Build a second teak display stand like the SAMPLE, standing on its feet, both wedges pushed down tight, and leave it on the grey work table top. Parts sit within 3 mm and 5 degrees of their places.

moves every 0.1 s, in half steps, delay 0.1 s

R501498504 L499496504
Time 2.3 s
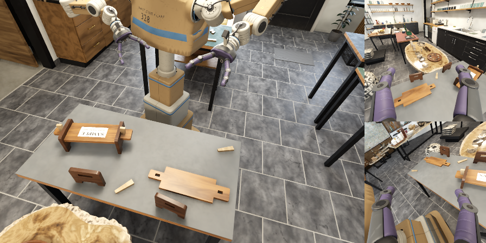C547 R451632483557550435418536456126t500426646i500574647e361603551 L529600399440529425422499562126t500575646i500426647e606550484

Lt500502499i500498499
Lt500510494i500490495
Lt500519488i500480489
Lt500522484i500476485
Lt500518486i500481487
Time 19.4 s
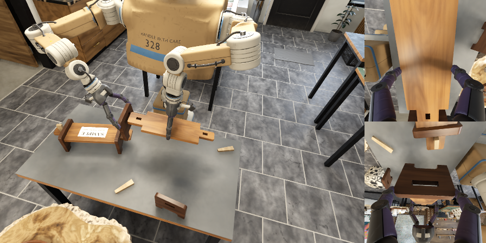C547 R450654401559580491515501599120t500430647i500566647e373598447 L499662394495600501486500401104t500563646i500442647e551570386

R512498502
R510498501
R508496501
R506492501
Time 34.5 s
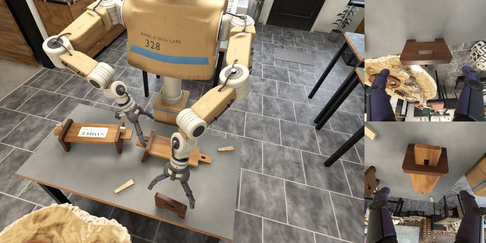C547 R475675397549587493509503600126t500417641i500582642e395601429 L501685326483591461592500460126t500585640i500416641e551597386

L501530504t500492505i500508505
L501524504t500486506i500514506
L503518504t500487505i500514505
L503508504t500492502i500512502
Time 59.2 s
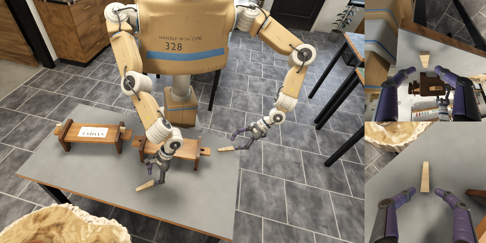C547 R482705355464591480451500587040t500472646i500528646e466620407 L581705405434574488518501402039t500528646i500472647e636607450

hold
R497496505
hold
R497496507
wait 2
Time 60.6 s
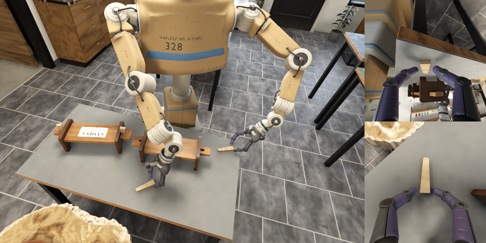C547 R482711355464591481452500588034t500474646i500525646e469621410 L581711405434574487519500402030t500524645i500478646e634612449

R497506505e503508506 L498508502
R497502505e499508504 L498504502
hold
hold
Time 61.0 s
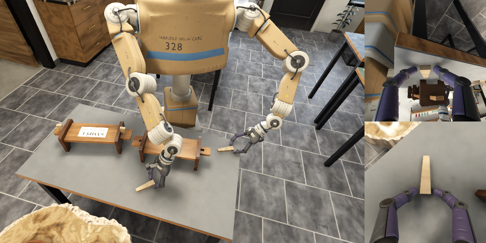C547 R482713355464591480452500588033t500475646i500525646e469623411 L581714405434574487519500402034t500526646i500475647e632614449

hold
R497498507t500505500i500496500 Lt500494500i500505500
R497496507 L498498502
R495496507t500505500i500496500 Lt500494500
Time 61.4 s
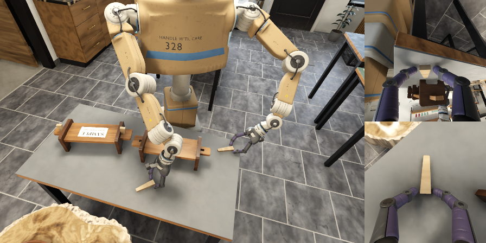C547 R482713355464591480452500588030t500477646i500523646e469623411 L581714405434574487519500402030t500523647i500476647e632614449

Rt500505500i500496500 Lt500494500i500505500
Rt500505500i500496500 L497498505t500494499i500505500
Rt500505500i500496500 Lt500493499i500505500
Rt500502499i500497499 Lt500496498i500505498
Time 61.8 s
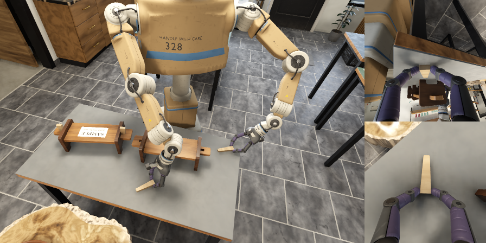C547 R482713355464591480452500588022t500481646i500520647e468624411 L581714405434574487519499402021t500518647i500481647e632614449

Rt500507497i500490496 Lt500491496i500512495
Rt500512495i500483493 Lt500487494i500519492
Rt500513495i500482493 Lt500491497i500514495
Rt500507497i500490497 Lt500495498i500509497
Rt500505498i500493498e492508503
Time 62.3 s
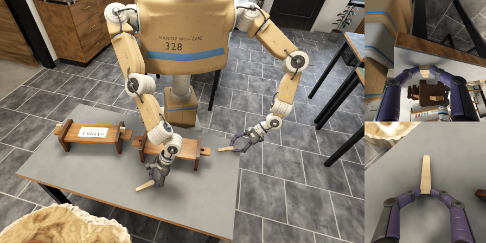C547 R482713355464591480452500588019t500483646i500518646e468624411 L581714405434574487519500402019t500517646i500482646e632614449

Re485520508
Re483524511
R497494505e487520510 L498496500
R497486505e489512506 L498488500t500493498
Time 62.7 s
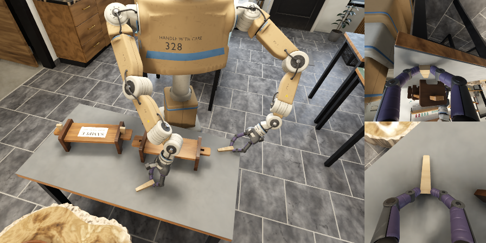C547 R482713356464591481452500588019t500482646i500518646e465628412 L581714405434574487519500402019t500518646i500482646e632614449

R499476504e488506502 L498478502t500494498
R499458504 L498470502
R497438505 L498466502
R496418503t500506498i500492497 L498464500
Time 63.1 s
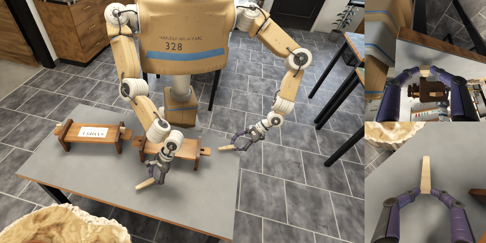C547 R482707356464591480452500588020t500482646i500518646e461631414 L581709405434574487519500402019t500518646i500482646e634611450

R496404503t500507498i500490497 L496466503
R498396502t500509497i500488496 L498476502
R499400504t500510497i500486495 L498488502
R499414504t500511496i500484494
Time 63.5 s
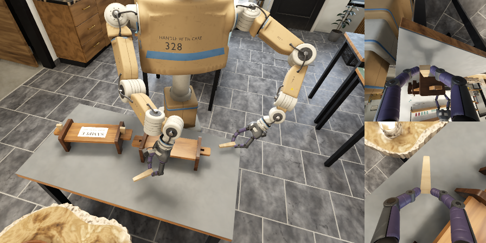C547 R482686356465591480452501588019t500483646i500518646e459633415 L581704405434574487519500402019t500518646i500482646e637607451

R498432502t500512495i500482493
R498454502e504496497
R498472502e492502497
Rt500509496i500485494e493500497
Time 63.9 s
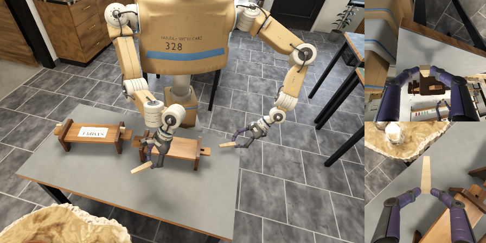C547 R482674356465591480452500588018t500483645i500518646e462634416 L581704405434574487519500402019t500518646i500482646e637607451

R498494502t500505498i500490497
Rt500504499i500492498
Ri500493498
hold
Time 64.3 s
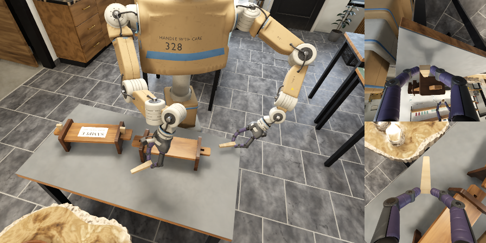C547 R482673356464591481452500588020t500482646i500518646e461634416 L581704405434574487519500402019t500518646i500482646e637607451

hold
R498498502
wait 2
R498498502
B495502495
B484506483
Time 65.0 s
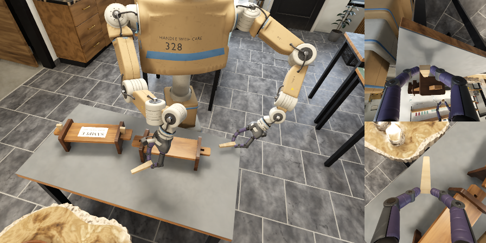C547 R482673356464591481452500588020t500482646i500518646e461634416 L581704405434574487519500402019t500518646i500482646e637607451

B471511467
B459516453
B451520445
R499496504 B450520444
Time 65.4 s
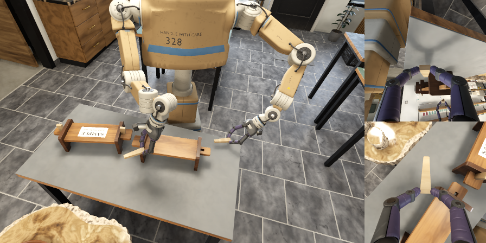C547 R471673375462591485462500593020t500482646i500518646e458635434 L575704413433574494508500400019t500518646i500482646e637607452

B453519446
L497498496 B461516456
B474510470
B489504487
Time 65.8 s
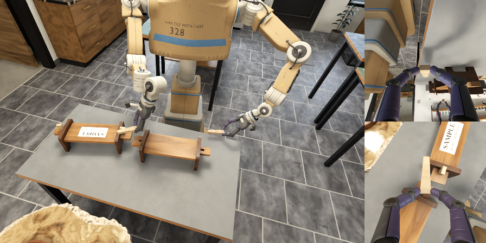C547 R460673401460591490476500597020t500482646i500518646e455634462 L569704424433574504494500400019t500518646i500482646e634607453

hold
hold
hold
hold
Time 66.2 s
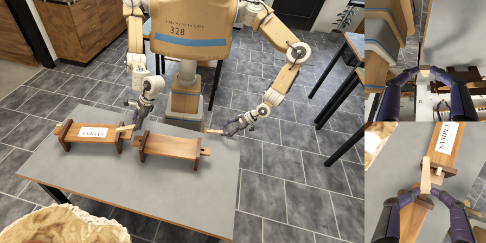C547 R459674402460591491477500597020t500482646i500518646e455633467 L567704424433574505492500400019t500518646i500482646e634607453

hold
hold
hold
R496490503498502500500e490500499 L498490502
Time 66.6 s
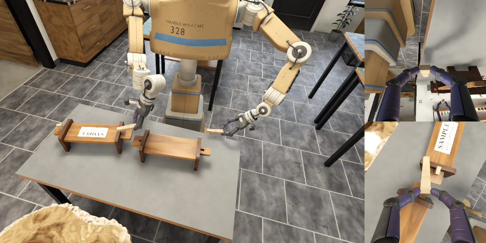C547 R459673403460591491477500597020t500482646i500518646e455634467 L568704424433574505492500400019t500518646i500482646e634607453

R496482503494506499500e480504501 L498478502496502499500
R497476505485512496500e468504503 L498462502488506498500
R499474504477520493500e469506507 L494450501479510497500
R501472504466530491500e469506507 L489438496469514492500
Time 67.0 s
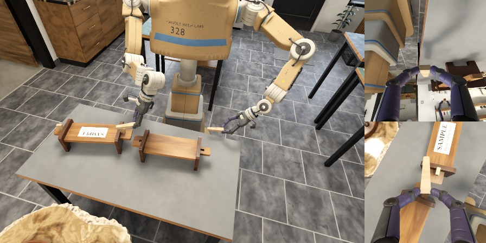C547 R459669403461591486484508598020t500482646i500518646e451635468 L568698424434575502490493401019t500518646i500482646e637603454

R501474504460538488500t500506498i500491497e465508509 L484430484458520488500
R501480504455544482500t500507497i500490496 L474430474449528483500
R501488504450546477500t500509497i500488496 L464432463442532478500t500495499
R499494504450546473500t500510497i500486495 L457436456442534474500
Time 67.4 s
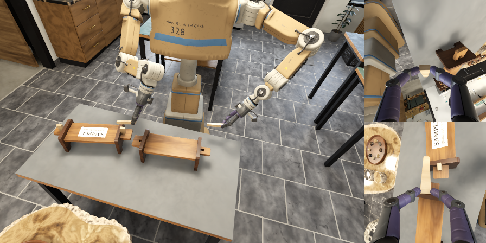C547 R460665403464588469515538591019t500482646i500518646e443637471 L564684419441579487471463412019t500518646i500482646e641594455

R498496502451544471500t500511496i500484494 L452440450443534470500t500494498i500510496
R500496502455544468500t500512495i500482493 L452444448445534468500i500509497
R500496502454542464500t500510496i500485494 L452442448446534463500t500492497i500511496
R500494502454540460500t500511496i500483494 L452444450450532461500t500491497i500513495e422452453
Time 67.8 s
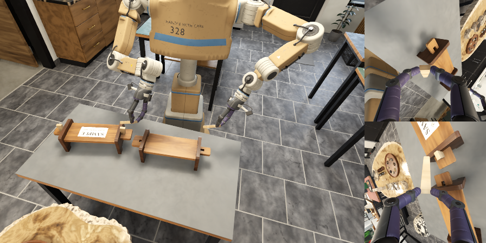C547 R460664402470580449553559561018t500483646i500518646e433639475 L554672407453581466440442444019t500518646i500482646e633586448

R500494502453540456500t500510496i500485494 L452444448451534457500t500493497i500511496e408446455
R500494502457538452500t500508497i500487495 L452448450453534454500t500491497i500512495e401448462
R500496502459534452500t500510496i500485494 L457458454457532452500t500490497i500514495
R503496504458530450500t500511496i500483494 L466480463461528451500t500489496i500516494
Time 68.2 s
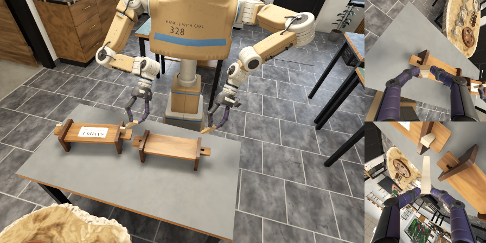C547 R461663401477569431584550522019t500483646i500518646e420635478 L545661395468578447413453483019t500518646i500482646e616574440

R505498503460528447500t500512495i500482493 L472504472462526451500t500490497i500514495e404508480
R505508503466524448500 L482526485472520458500t500489496i500516494e425534485
R507520505471520452500 L491542493481516466500t500487495i500519492
R505528507478516459500e522452454 L500546500487510478500e463546493
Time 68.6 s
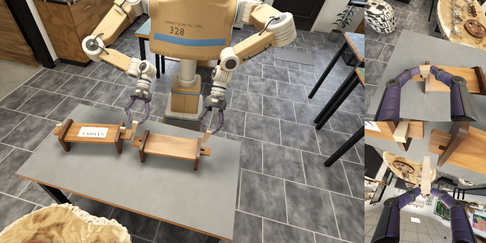C547 R461664400484554417598517493018t500483645i500518646e410620471 L539663389482572433402484509019t500517646i500482646e597574436

R501534510483512468500e532488471 L503544504492506487500e485552496
R501532510489508479500e525508488 L503530506495502495500t500490496i500514495e496540499
R501524508494504489500 L503516504498500498500t500495498i500508497e498520498
R501516508t500508497i500487495 Le498506500
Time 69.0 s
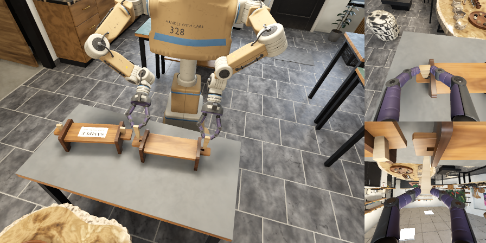C547 R461671400489546412599494485018t500483645i500518646e416612463 L539672388486570430401493514019t500517646i500482646e592583435

R501508506t500504499i500493498 L501500504t500494498
hold
hold
R501496506
